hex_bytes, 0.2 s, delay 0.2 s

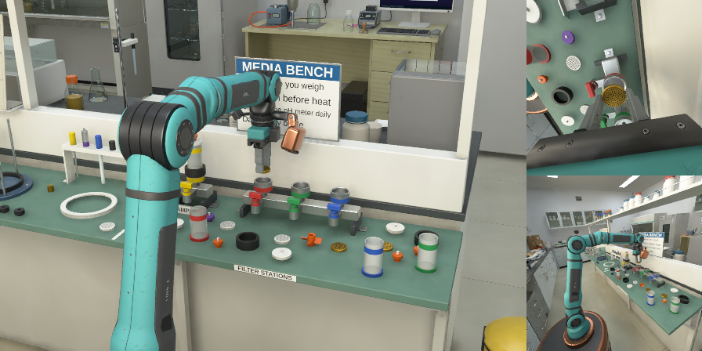R -8 647 1628, 0 100 0, 36 0 93, 40. Camera 796, 0 38 92, 100 1 0

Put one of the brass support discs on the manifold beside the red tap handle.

7F78027FD800800800B14
